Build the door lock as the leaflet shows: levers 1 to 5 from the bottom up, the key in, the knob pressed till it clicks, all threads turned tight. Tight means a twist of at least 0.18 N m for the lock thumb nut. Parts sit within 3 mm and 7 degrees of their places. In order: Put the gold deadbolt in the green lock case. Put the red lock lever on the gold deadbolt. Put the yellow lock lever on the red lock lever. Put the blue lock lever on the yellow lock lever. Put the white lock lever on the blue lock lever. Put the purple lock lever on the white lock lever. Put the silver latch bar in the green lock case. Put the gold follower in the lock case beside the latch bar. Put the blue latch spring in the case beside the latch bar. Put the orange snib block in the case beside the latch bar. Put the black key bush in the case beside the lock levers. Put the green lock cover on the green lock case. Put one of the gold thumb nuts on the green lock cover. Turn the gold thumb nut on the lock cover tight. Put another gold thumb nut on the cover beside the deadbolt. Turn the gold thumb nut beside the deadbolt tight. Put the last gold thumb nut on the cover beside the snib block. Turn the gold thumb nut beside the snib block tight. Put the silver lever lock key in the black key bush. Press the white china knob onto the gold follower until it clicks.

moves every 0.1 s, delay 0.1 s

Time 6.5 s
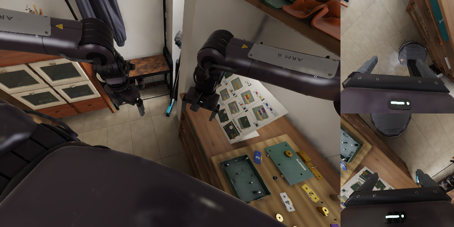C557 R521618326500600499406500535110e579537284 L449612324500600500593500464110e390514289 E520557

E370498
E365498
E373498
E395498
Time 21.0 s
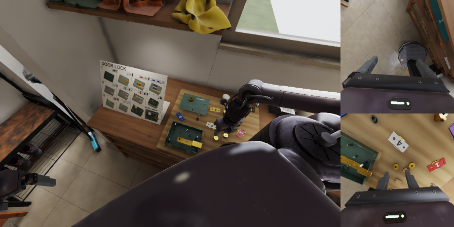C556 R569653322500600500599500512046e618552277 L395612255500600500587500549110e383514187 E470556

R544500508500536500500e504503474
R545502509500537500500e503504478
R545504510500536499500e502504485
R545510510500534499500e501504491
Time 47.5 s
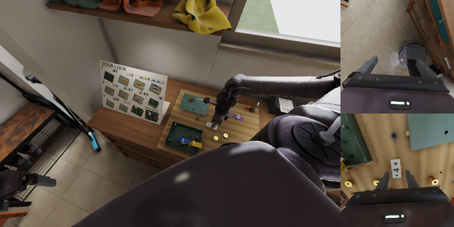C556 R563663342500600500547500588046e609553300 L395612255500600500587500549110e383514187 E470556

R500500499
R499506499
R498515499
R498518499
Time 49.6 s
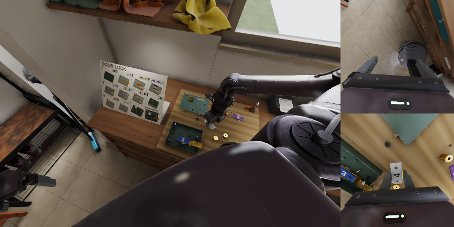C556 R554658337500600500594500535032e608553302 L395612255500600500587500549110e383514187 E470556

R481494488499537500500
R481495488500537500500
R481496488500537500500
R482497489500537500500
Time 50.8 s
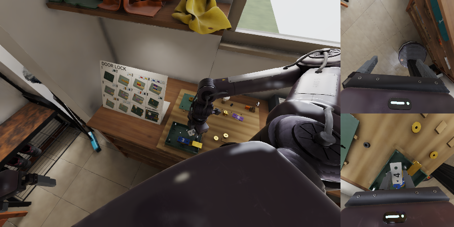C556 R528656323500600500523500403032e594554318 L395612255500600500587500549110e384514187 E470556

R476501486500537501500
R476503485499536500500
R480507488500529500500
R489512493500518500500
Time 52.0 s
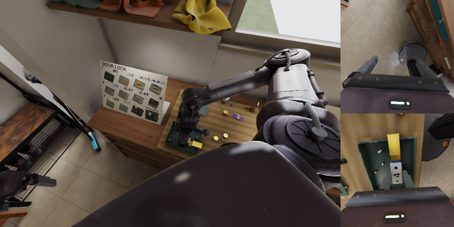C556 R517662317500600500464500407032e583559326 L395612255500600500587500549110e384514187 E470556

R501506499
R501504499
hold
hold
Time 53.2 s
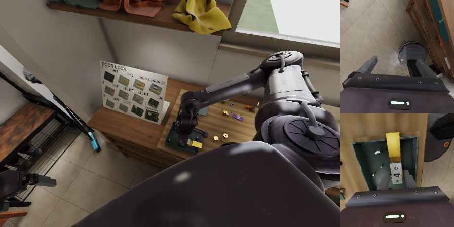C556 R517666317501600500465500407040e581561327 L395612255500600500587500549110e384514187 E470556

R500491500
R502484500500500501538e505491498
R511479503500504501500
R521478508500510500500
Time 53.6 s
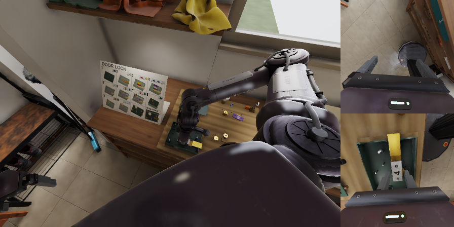C556 R519660318500600500462500407040e585557325 L395612255500600500587500549110e384514187 E470556

R533486515501516500500
R544496519500520500500
R548500520500524500500
R547500520500527500500
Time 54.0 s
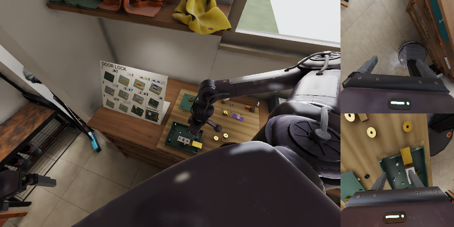C556 R536656326500600500437500423077e601554311 L395612255500600500587500549110e383514187 E470556

R547499521500528500500
R547499521500529499500
R547500521500531499500
R546500520500532500500e513499475
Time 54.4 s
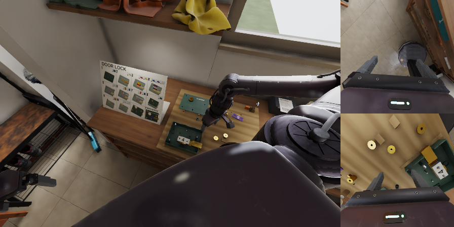C556 R557656335500600500409500459078e610552298 L395612255500600500587500549110e383514187 E470556

R546499520500531500500e510501479
R547499520500531500500e507501484
R547500520500530500500e505499489
R546500520501529499500e502500494
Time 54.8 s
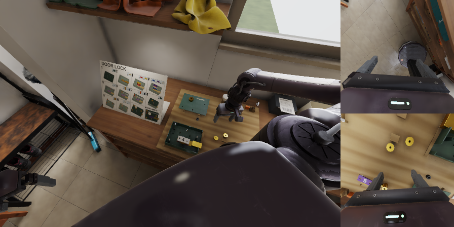C556 R578656344499600499400499506078e614552290 L395612255500600500587500549110e383514187 E470556

R546499521501528499500e501501498
R546500520500526500500e499501502
R545505519500524500500e497501508
R540510518500520499500e494501514
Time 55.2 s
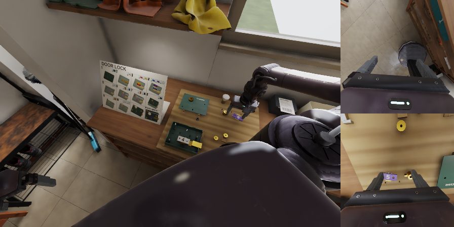C556 R599657353499600500411499545078e614552290 L395612255500600500587500549110e383514187 E470556

R527514511500514499500
R513514505501509500500
R505508501
hold
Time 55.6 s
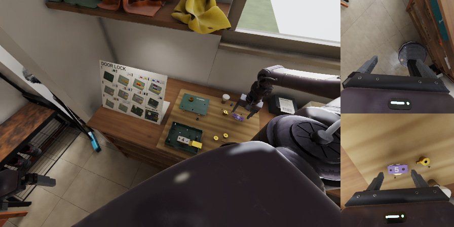C556 R607663356499600500419500558078e612552294 L395612255500600500587500549110e383514186 E470556

hold
hold
hold
hold
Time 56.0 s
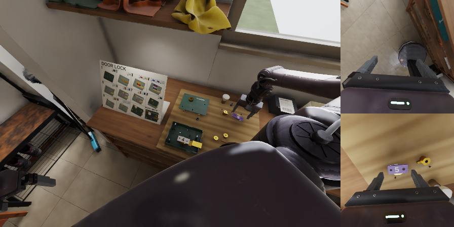C556 R607663356500600500419500558078e612552294 L395612255500600500587500549110e383514187 E470556

R499499499
R498499498
hold
hold
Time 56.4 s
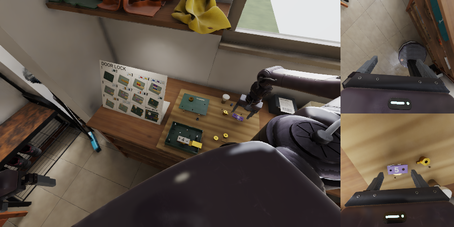C556 R606663356500600500418500558078e612552294 L395612255500600500587500549110e383514187 E470556

R500499499
hold
R499505499
R498515499
R499518499
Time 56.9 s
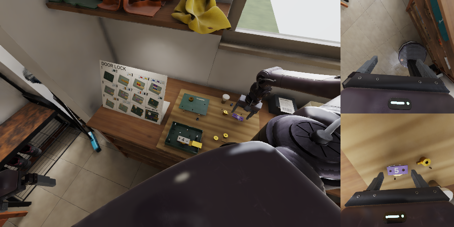C556 R606666356500600500419500558078e611553296 L395612255500600500587500549110e383514187 E470556

R500513499
R499507499500500500476
hold
hold
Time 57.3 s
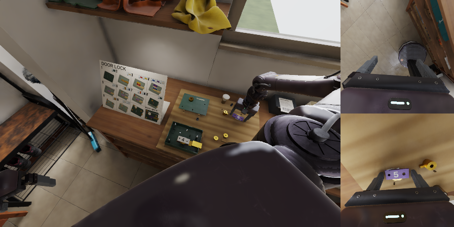C556 R606670356500600500419500558078e610553299 L395612255500600500587500549110e383514187 E470556

hold
hold
hold
R500495499
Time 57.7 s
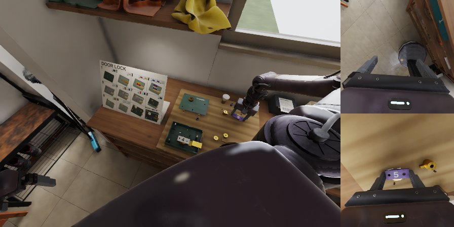C556 R606670356500600500419500558065e610553299 L395612255500600500587500549110e383514187 E470556

R500488499
R496480497500495500500
R490472494500487500500
R481472490500478500500
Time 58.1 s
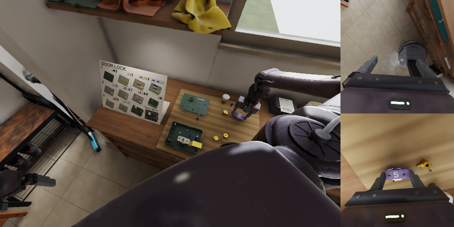C556 R604662355500600500413500550065e612552293 L395612255500600500587500549110e383514186 E470556

R469478485500469500500
R462486482500463500500e503501492
R462493482500462500500e501502495
R465497483500463500500
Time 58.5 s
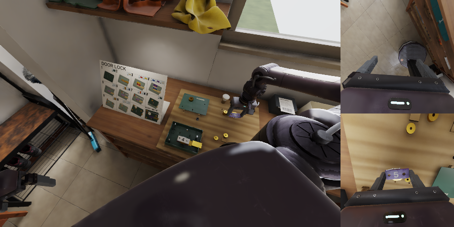C556 R589656349500600500400500499065e614552289 L395612255500600500587500549110e383514187 E470556

R466498484500463500500
R467499484500463500500
R468499485500463500500
R469499485500462500500
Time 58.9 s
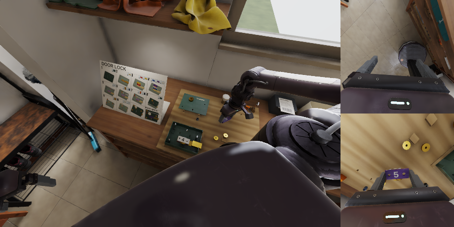C556 R574656343501600500417500445065e613551291 L395612255500600500587500549110e383514187 E470556

R469499485500462501500
R470499485500463501500
R470499485500463500500
R471499485500463500500
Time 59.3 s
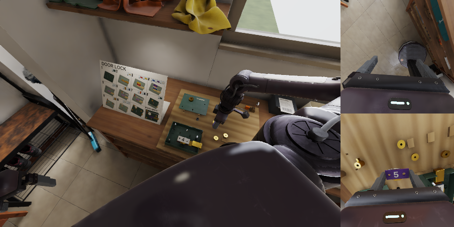C556 R561656337500600500461500408065e611551296 L395612255500600500587500549110e383514187 E470556

R470499486500463500500
R469499485500462500500
R469500485500462500500
R468499485500463500500
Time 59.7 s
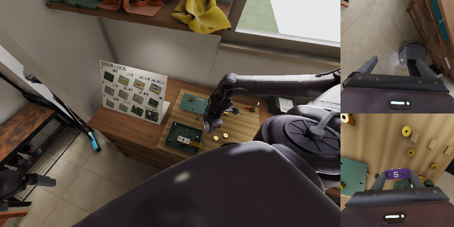C556 R547656331500600500518500402065e607553303 L395612255500600500587500549110e383514187 E470556

R467499484500463500500e481504526
R466499483500463500500e477502528
R464499483500463501500
R462500481500463500500
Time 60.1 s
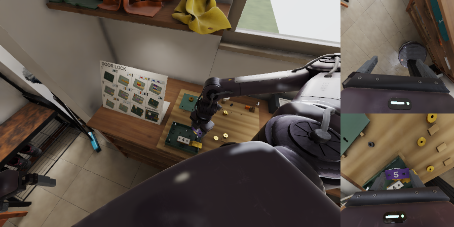C556 R532656324500600500569500428065e598555315 L395612255500600500587500549110e383514187 E470556

R458501480500464500500
R466506483500472500500
R481513490500484501500
R493513496500493501500
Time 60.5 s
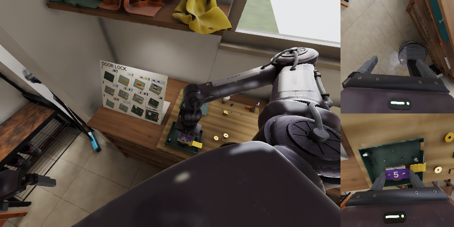C556 R518659318500600500593500462065e584558326 L395612255500600500587500549110e384514186 E470556

R500506498
hold
R501499499500500500500
hold
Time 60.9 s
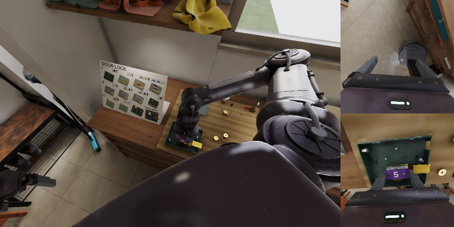C556 R517661317500600500593500464065e583559326 L395612255500600500587500549110e383514187 E470556

R500500500
R501502501
R501504500
R501506499
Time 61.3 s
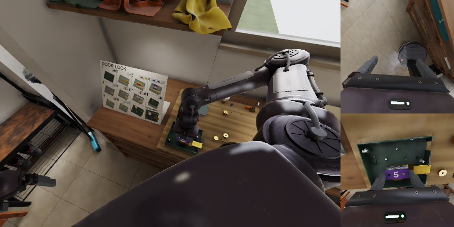C556 R517662318500600500593500464065e583559326 L395612255500600500587500549110e384514187 E470556

R500505499
R500502499
hold
hold
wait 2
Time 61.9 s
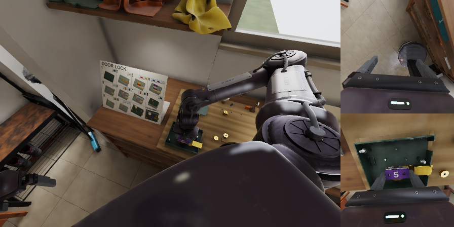C556 R517663318500600500593500464065e582560327 L395612255500600500587500549110e384514187 E470556

R502499500
hold
hold
hold
R501501499
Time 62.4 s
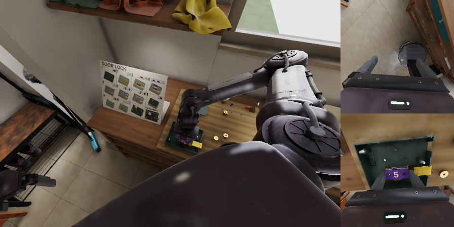C556 R517663318500600500593500464065e583560326 L395612255500600500587500549110e384514187 E470556

R501503499500500500510
R501503499500500500508
hold
hold
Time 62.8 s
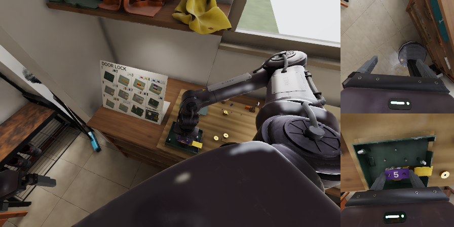C556 R517665318500600500593500464065e583560326 L395612255500600500587500549110e384514187 E470556

hold
hold
R500498499
R501492499
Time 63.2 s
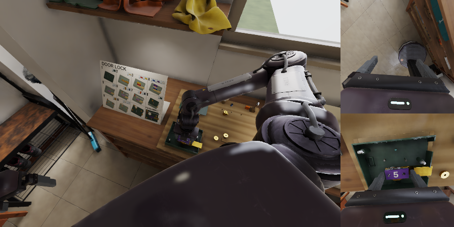C556 R517664318500600500593500464073e583560326 L395612255500600500587500549110e384514187 E470556

R505486499500500500460
R519487494500500500460
R534493489500500500468
R545497485
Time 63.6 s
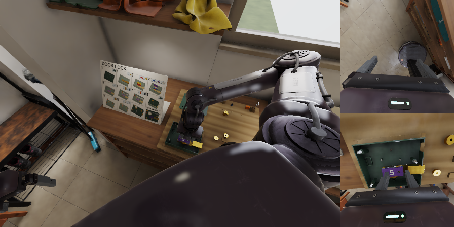C556 R526660315500600500593500464030e592558320 L395612255500600500587500549110e384514186 E470556

R549499484
R549500484
R548500484
R548500483e534486439
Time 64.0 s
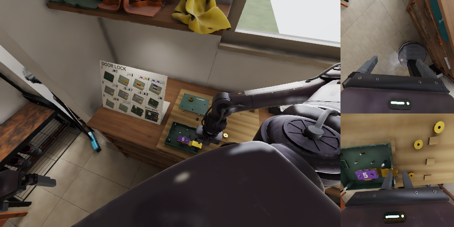C556 R546660308500600500593500464027e610552298 L395612255500600500587500549110e383514187 E470556

R548500482
R547499482
R547499481
R547500480e504478442
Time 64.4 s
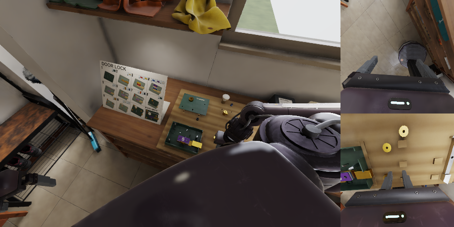C556 R567659300500600500593500464027e618544270 L395612255500600500587500549110e383514187 E470556

R547500479e498480447
R546500479500501500500e494477457
R545500478e491469476
R545500478e490463495
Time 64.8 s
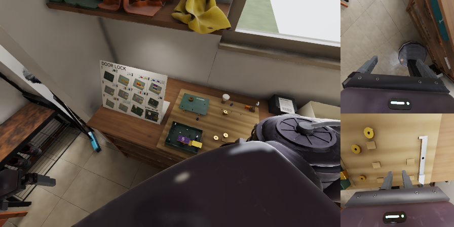C556 R587659291500600500593500463027e616532252 L395612255500600500587500549110e383514188 E470556

R542501480e491466507
R531504485e494478515
R518507491e498491518
R508506495e500498511
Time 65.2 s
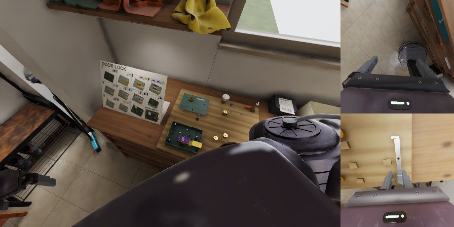C556 R601661284500600500593500463027e613522257 L395612255500600500587500549110e383514188 E470556

Re500500504
hold
R500499499
R500500499
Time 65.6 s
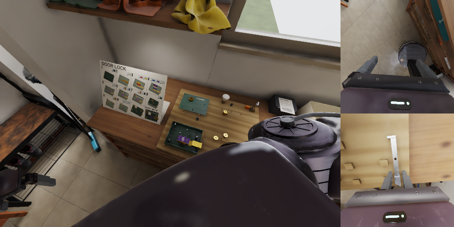C556 R602662284500600500593500463027e613522258 L395612255500600500587500549110e383514187 E470556

R499505500
R499511501
R499515500
R500515499
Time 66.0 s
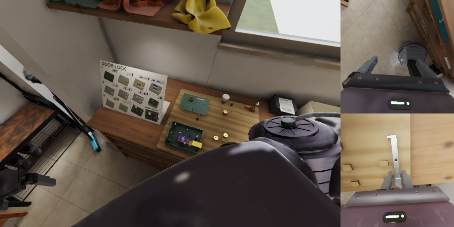C556 R601666284500600500593500463027e615526261 L395612255500600500587500549110e383514187 E470556

R500510499
R500505499501499500479
R500502498
R500500499500500500500
